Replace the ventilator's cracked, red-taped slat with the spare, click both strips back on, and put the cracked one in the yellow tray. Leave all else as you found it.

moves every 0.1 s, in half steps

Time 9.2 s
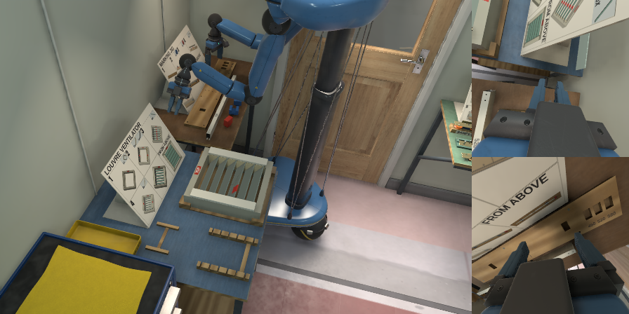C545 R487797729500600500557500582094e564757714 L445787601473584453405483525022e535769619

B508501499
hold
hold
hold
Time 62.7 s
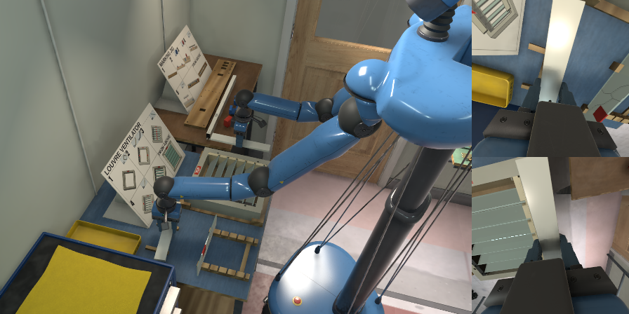C545 R522795565499600500524500597038e601735551 L457808461499600500600501492038e537737458

L534454523500462498500
L540476529500462498500
L547490532500462498500
L551496534500462500500
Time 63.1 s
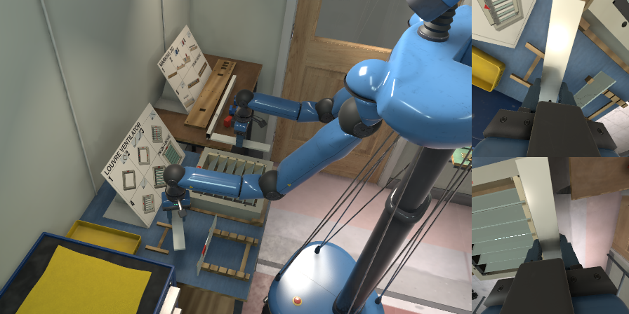C545 R522795565499600500524500597038e601735551 L466802467499600499598501521038e546743460

L551496534500462500500
L551498532502462500500
L551498534502462500500
L551498534500462498500
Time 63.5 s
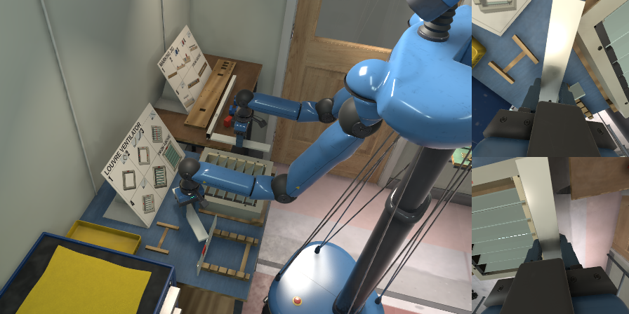C545 R522795565499600500524500597038e601735551 L477802475499600499587501549038e556748462

L551498534500464498500
L551498534500464500500
L553498534500462500500
L551496532500462500500
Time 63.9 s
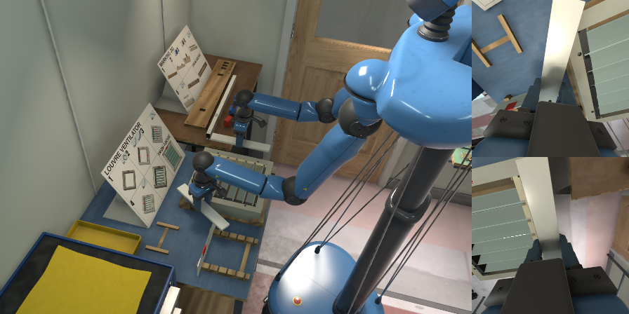C545 R522795565499600500524500597038e601735551 L488801483499600499570501572038e565752463

R502500496 L551496532502462500500
R497510486 L549500534502462498500
R494522474 L547504534500464498500
R493528468 L543510533500464500500
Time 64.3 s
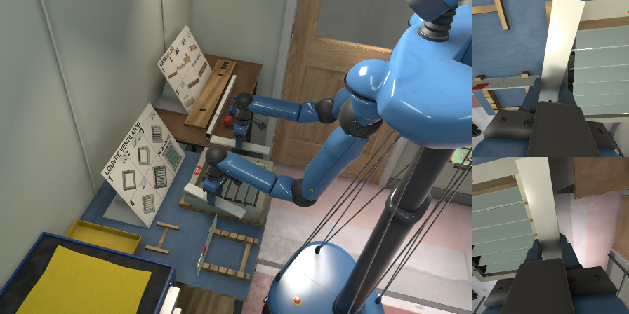C545 R522797562500600500524500597038e601734550 L499801490500600499546501589038e573754463

R492530469 L539516531500464500500
R494530478 L530514526502470500500
R497528488 L522510518502480500500
R500516496 L511506509500490500500
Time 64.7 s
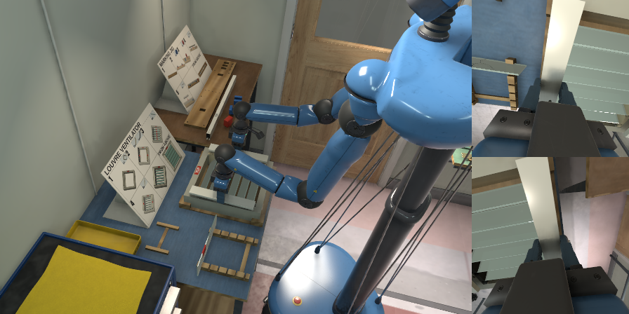C545 R520804557500600500524500597038e599733548 L505804496500600499525501597038e577755463

hold
hold
R502500500
hold
hold
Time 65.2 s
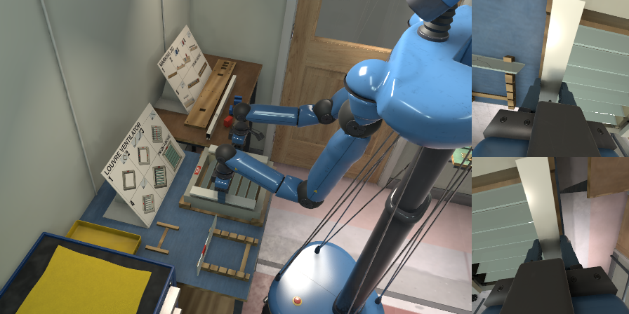C545 R520805557499600500524500597038e599733548 L506805496500600499524501597038e577755463

R500502500 L502502500
R500506500 L502504500
R500506500 L502506500
R500506500 L500508500
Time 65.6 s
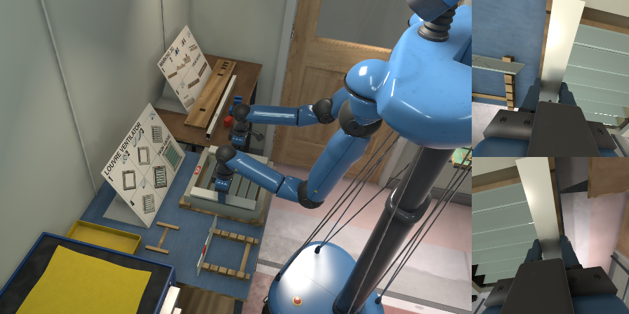C545 R520806557499600500524500597038e599733548 L506806496500600499524501597038e578755463

R502508500 L500508500
R502508500 L500508500
hold
R500500500
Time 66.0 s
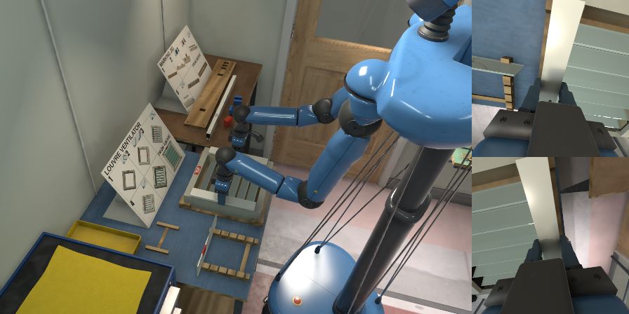C545 R520808557499600500524500597038e599733548 L506808497500600499524501597038e578755463

hold
hold
R500504500 L502504500
R500508500 L502508500
R502510500 L500510500
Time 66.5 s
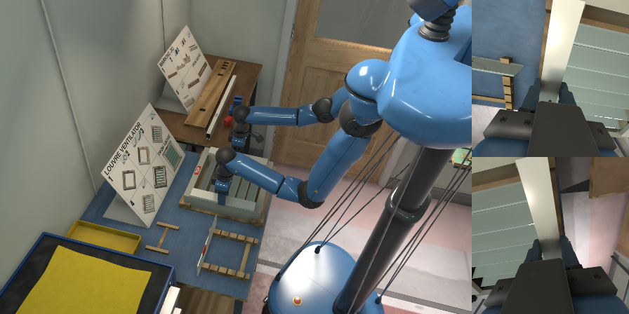C545 R520808557499600500524500597038e598732548 L506808496500600499524501597038e578755463

R500512500 L502512500
hold
hold
R500506500 L502506500
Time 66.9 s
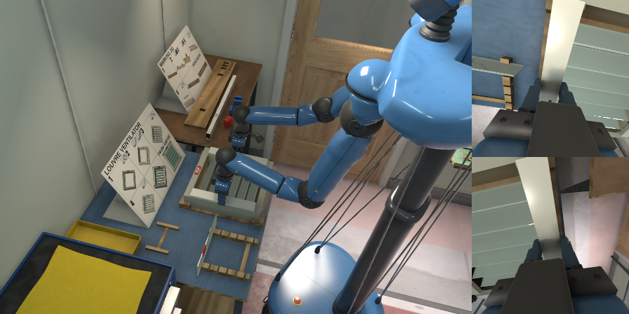C545 R520808557499600500524500597038e598732548 L506808496500600499524501597038e577755463

R500500500 L502500500
R500496500 L502496500
R500494500 L502494500
hold
hold
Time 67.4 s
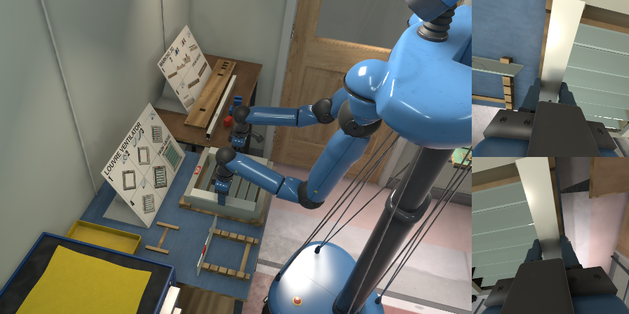C545 R520808557499600500524500597038e599733548 L506808496500600499524501597038e578755463

R500496500 L502496500
R500498500500500500516 L502498500500500500516
L502500500
hold
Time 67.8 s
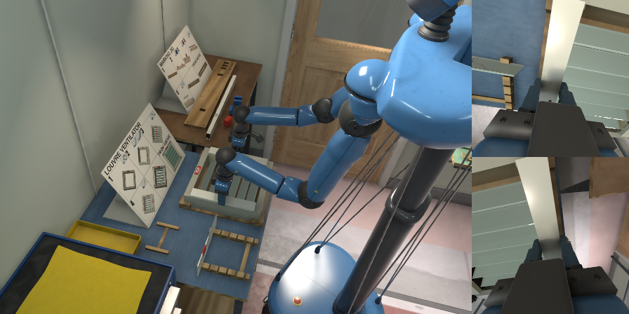C545 R520808557499600500524500597038e598732548 L506808496500600499524501597038e578755463

hold
hold
hold
R502496500 L500494500
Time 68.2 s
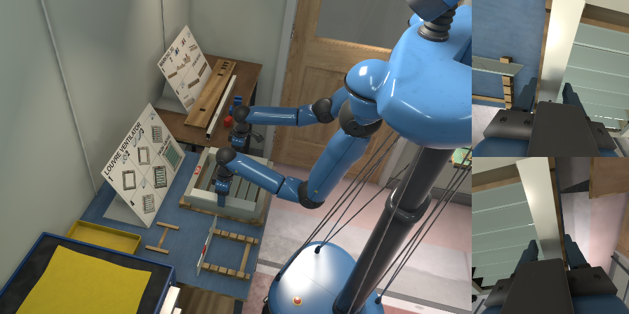C545 R520808557499600500524500597054e598732548 L506808497500600499524501597054e578755463

R504474500 L498472498500494502500
R508450505500502500500 L498454496498488504500
R532450522500506502500 L497460490494478506500
R557464540500512504500 L495476484493470509500
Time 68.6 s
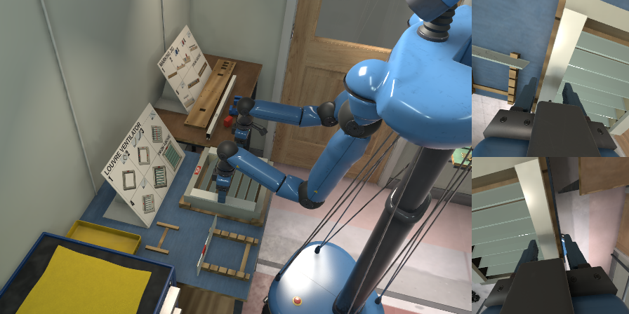C545 R525799561498600500527500596054e603736548 L505800495496600497512504599054e578755463

R570476549500516504500 L492486481493468511500
R570480551500516504500 L492492479493466513500
R570482551500514504500 L492496477493466513500
R572482550500514504500 L492498477493468513468
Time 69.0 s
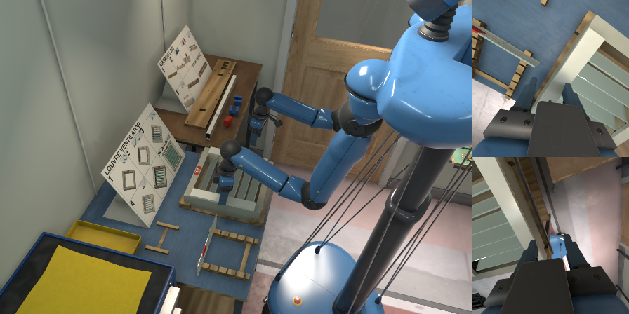C545 R538795571494600501537501593054e618746551 L504799491490599490489509599054e580755462

R572482550500516504500 L490498479493468513500
R570482551500516504500 L492500481493466511500
R570482553500516504500 L494502480493466511500
R570482551500516504500 L494502480493468513500
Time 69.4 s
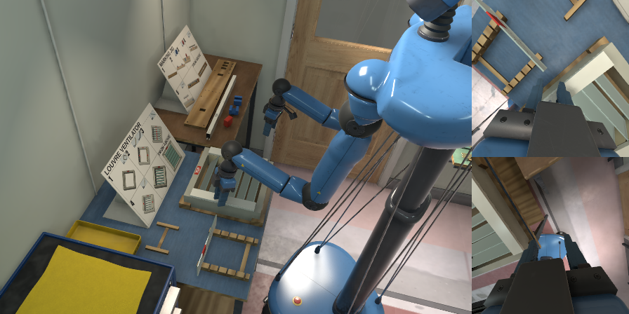C545 R555790584490599502549504587054e631751552 L502799486484597481460512591023e581755462

R559484541502514504500 L494502480493466513500
R545488531502510502500 L492502479493466513500
R523494516 L492502479493468513500
L494502480495468510500
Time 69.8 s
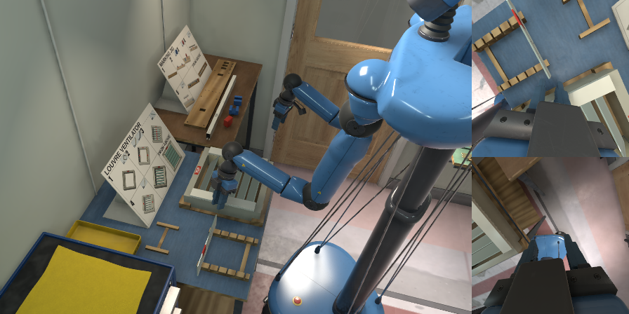C545 R563788589488599503554504584054e638753552 L500800481481594471437511577022e581755462

R500500500500500500500 L494502480495466510500
L494502478493466511500
R500500500 L494504480493468513500
L494504480493468513500
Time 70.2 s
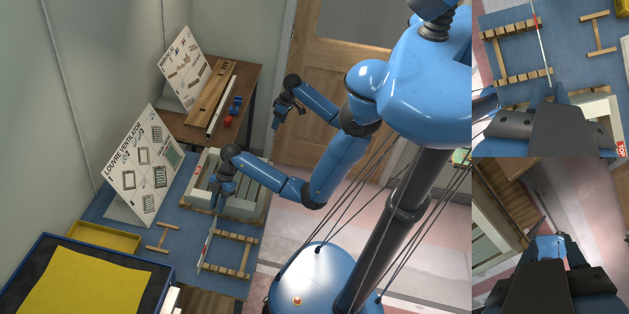C545 R563788589488599503554504584054e638753552 L499800476482591462419508558022e580755462

L496504480493466511500
L494506480493466513500
L494510480493468513500
L496512480493470511500
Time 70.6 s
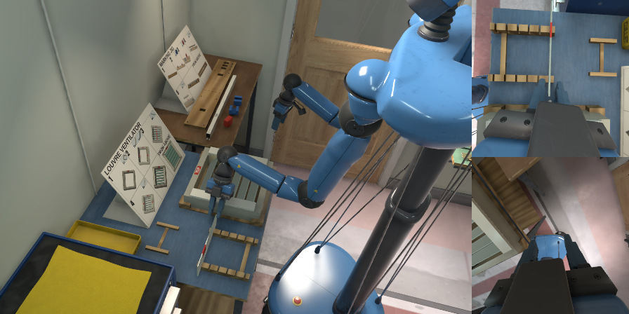C545 R563788589488599503554504584054e638753552 L498802472485587453406503535022e578755463

L497508484495476508500
L499504490496482506500
L500502494
hold
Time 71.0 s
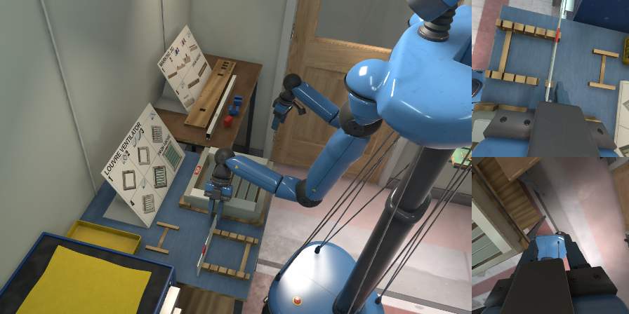C545 R563788589488599503554504584054e638753552 L497803470487585449403500524022e576755464

L500500500500500500500
hold
L500502498
L499518492
L497536486500498500500
L497538482
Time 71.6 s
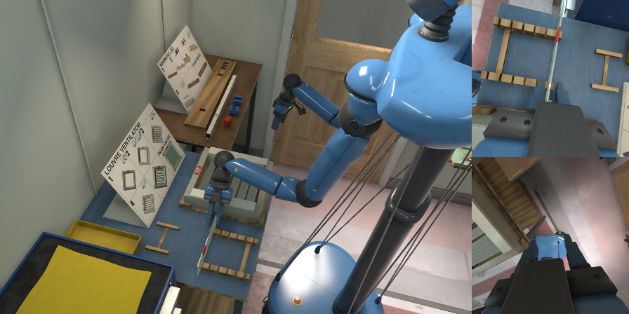C545 R563788589488599503554504584054e638753552 L497808468488585449403500523022e576755464

L497528484
L499516490
hold
hold
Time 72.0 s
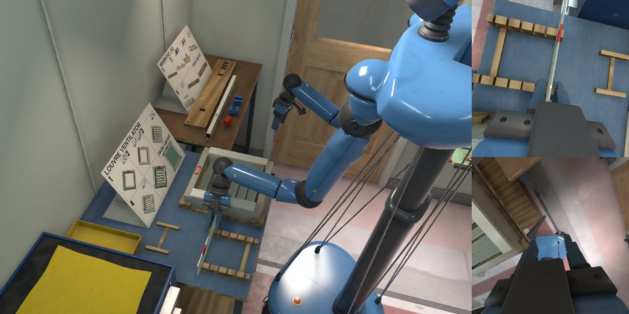C545 R563788589488599503554504584054e638753552 L497812466488585449403500523022e576755463

L500498500500500500478
hold
hold
hold
hold
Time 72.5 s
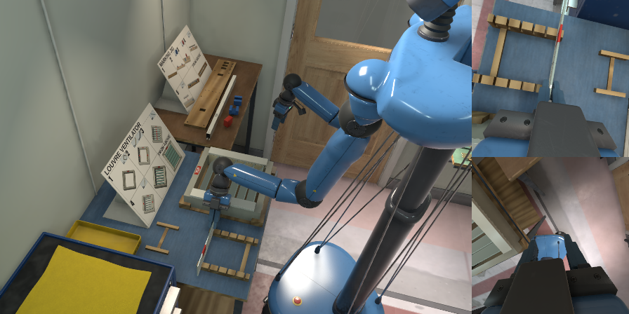C545 R563788589488599503554504584054e638753552 L497812466488585449403500523008e576755463

hold
L500500500
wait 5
L500502500
hold
hold
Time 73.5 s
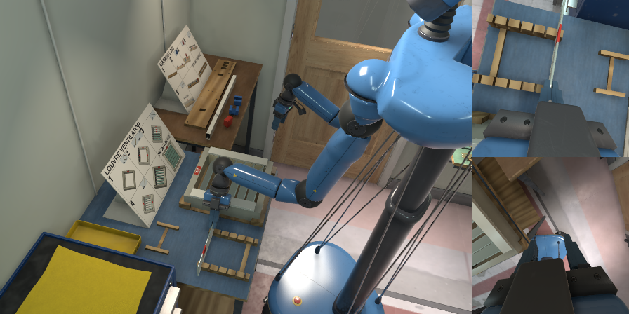C545 R563788589488599503554504584054e638753552 L497812466488585449403500523003e576755463

L500484500
L498466500500502500500
L486456505498512498500
L473456510494524498500
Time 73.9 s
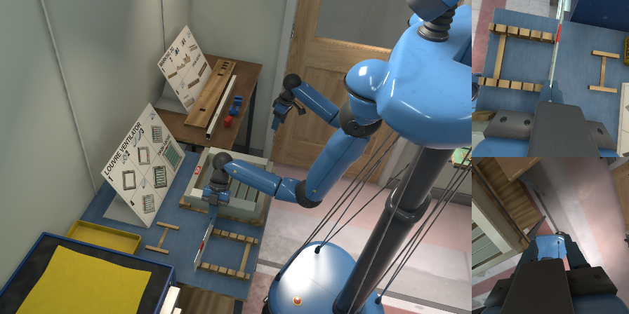C545 R563788589488599503554504584054e638753552 L494805467485585450405501530003e576755463

L458462503492532497500
L445468490490536495500
L436472477490536495500
L434476471490536497500
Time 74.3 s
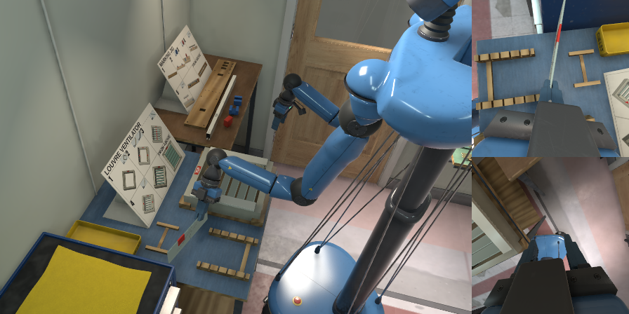C545 R563788589488599503554504584054e638753552 L482798464475582449416508554003e572754464

L433476469490536497500
L435474469492536497500
L435474469492536497500
L434476471490538497500
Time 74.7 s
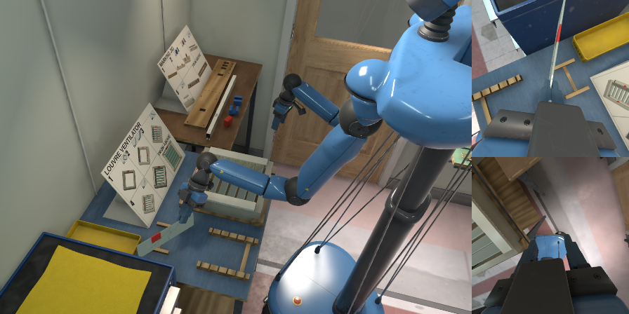C545 R563788589488599503554504584054e638753552 L467793457463580453435514575003e566752463

L434476471490538497500
L434476471492536497500
L434476471492536497500
L434476471490536497500
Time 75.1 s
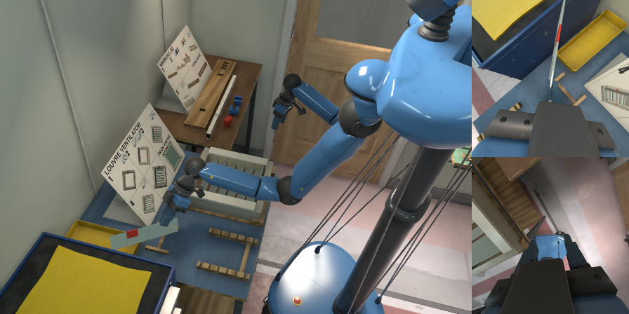C545 R563788589488599503554504584054e638753552 L452788450454579460459522589003e559750462

L434476471490536497500
L434476475492536497500
L432476481492536497500
L431476485490536495500
